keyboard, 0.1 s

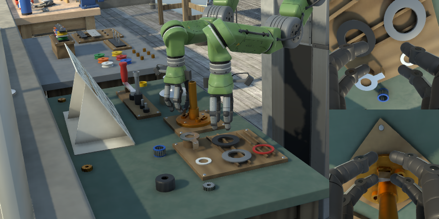R 3 628 1742, 0 100 0, 51 0 86, 14, tips 18 -15 147, 18 15 147, -18 16 147, -18 -16 147. L 124 576 1450, 0 100 0, -21 0 -98, 42, tips 18 29 147, 18 -29 147, -18 -29 147, -18 29 147. Base. Camera 686, -3 34 94, 100 7 0

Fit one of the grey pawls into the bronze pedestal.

R> f2 s1 ring 0 1 0
